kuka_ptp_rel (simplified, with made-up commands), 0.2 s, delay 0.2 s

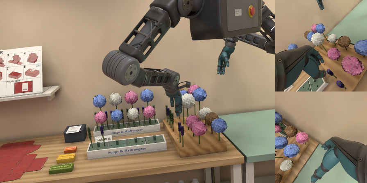R joints -37 20 39 136 49 -96 31, 250 -395 340, -25 49 -84, 77 -43 -48, 96, tips 15 -12 123, 21 106 124, 4 106 125, -13 107 122. L joints 14 55 -79 129 4 -44 32, 225 75 205, 1 0 -100, -56 83 -1, 27, tips 15 -26 124, 23 -68 126, 6 -68 125, -10 -41 66. Torso joints 763. Base. Camera -635 1067 617, 74 -64 -21, -67 -74 -11

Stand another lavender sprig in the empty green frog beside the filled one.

L: PTP_REL {A1 -1.04, A2 -1.88, A3 -0.08, A4 -4.29, A5 -1.13, A6 2.15, A7 0.28}
